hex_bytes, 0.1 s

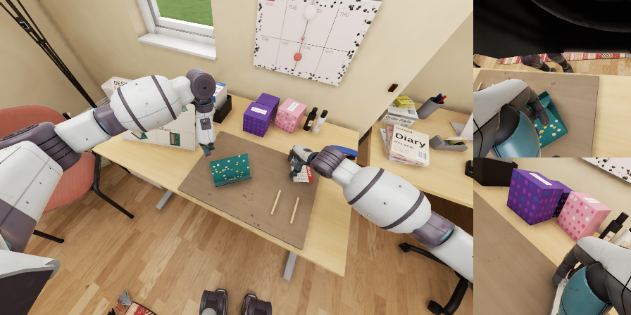R 256 685 436, -14 99 2, 8 -1 100, 41, tips 22 16 153, 22 101 155, 9 54 86. L -131 563 481, -11 93 36, -26 -37 89, 33, tips 24 -21 139, 23 -95 140, 8 -54 93. Base. Head 8 55. Camera 719, 0 82 58, 100 0 0

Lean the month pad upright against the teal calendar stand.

77C8017EB8008008009C38037E68018008008008007FE816800800800800800800B91800800800800800800800800800800800800800800
